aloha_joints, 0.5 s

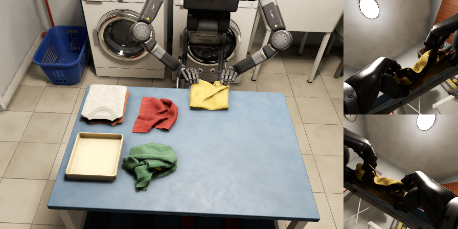R joints 49 26 -115 84 -82 -91 133, 467 -49 4, 94 29 -16, 13 9 99, 47, tips 15 16 124, 21 81 126, 4 76 126, -12 76 122, -26 83 111. L joints 49 29 -115 87 -80 -96 130, 460 84 4, 97 -19 -16, -15 8 -99, 52, tips 15 -11 125, 21 -80 126, 4 -75 125, -12 -75 121, -28 -90 109. Torso joints 291. Base. Camera 1640 -75 1034, -68 -5 -73, -9 100 2
[0.850, 0.500, -2.016, 1.513, -1.394, -1.674, 2.261, 0.54, 0.015, -0.011, 0.125, 0.021, -0.080, 0.126, 0.004, -0.075, 0.125, -0.012, -0.075, 0.121, -0.028, -0.090, 0.109, 0.864, 0.454, -2.009, 1.459, -1.434, -1.590, 2.322, 0.49, 0.015, 0.016, 0.124, 0.021, 0.081, 0.126, 0.004, 0.076, 0.126, -0.012, 0.076, 0.122, -0.026, 0.083, 0.111, 0.291, 0.000, 0.000, 0.000]

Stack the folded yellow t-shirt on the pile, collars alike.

[0.851, 0.502, -2.016, 1.518, -1.395, -1.675, 2.258, 0.36, 0.015, -0.019, 0.125, 0.021, -0.069, 0.126, 0.004, -0.066, 0.125, -0.012, -0.066, 0.121, -0.027, -0.091, 0.109, 0.866, 0.455, -2.008, 1.463, -1.433, -1.589, 2.320, 0.31, 0.015, 0.024, 0.124, 0.021, 0.070, 0.126, 0.004, 0.064, 0.126, -0.012, 0.066, 0.122, -0.027, 0.090, 0.109, 0.291, 0.000, 0.000, 0.000]
